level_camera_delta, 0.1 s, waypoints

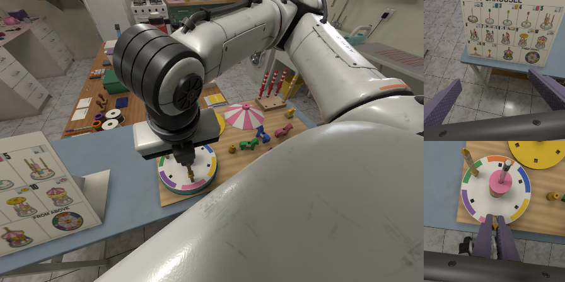R -65 316 190, -7 97 23, 95 0 31, 9. L -433 146 -200, -39 76 51, 80 0 60, 128. Base. Head -37 52. Camera 497, 0 78 62, 100 0 0

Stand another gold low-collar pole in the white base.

R500510500500500500491 L500500499500500500500 B500500500 E501500
